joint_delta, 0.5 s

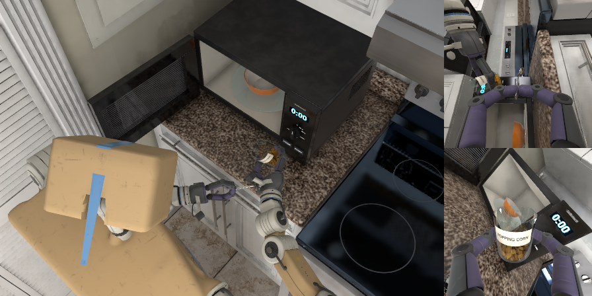R joints 43 24 -81 99 23 -25 86, 510 16 1093, 77 63 -11, 49 -47 73, 56, tips 0 -42 146, 0 30 146. L joints -7 17 -33 93 -6 15 9, 401 52 982, 75 -66 4, 2 -3 -100, 0, tips 0 8 129, 0 -6 130. Torso joints 628. Camera -84 -377 2183, 39 39 -83, 66 -75 -4

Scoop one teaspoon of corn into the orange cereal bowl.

R488497470462545538405485t500526495i500466488 L419648582656473505597500t500489494i500520485
